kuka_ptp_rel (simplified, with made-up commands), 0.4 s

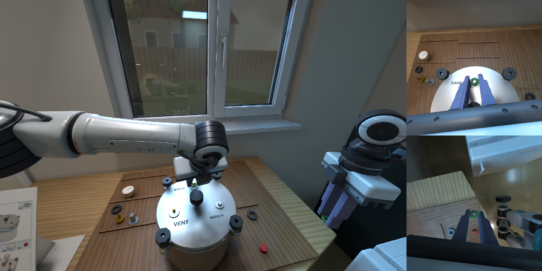R joints 123 75 -110 115 103 -97 -37, 377 -362 165, 0 1 -100, -97 24 0, 23. L joints 110 6 -100 94 -102 88 102, 521 -4 183, 52 14 -84, 25 -97 -1, 22. Torso joints 361. Base. Camera 162 -7 514, 91 -7 -41, -8 -100 0

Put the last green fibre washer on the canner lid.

R: PTP_REL {A1 1.17, A2 -8.50, A3 1.62, A4 1.40, A5 5.02, A6 1.44, A7 -15.75}
R: GRIP(0.0)
L: PTP_REL {A1 1.20, A2 0.29, A3 0.99, A4 -0.28, A5 1.28, A6 1.13, A7 -0.54}
L: GRIP(42.5)
SET_torso({t1 1.3})
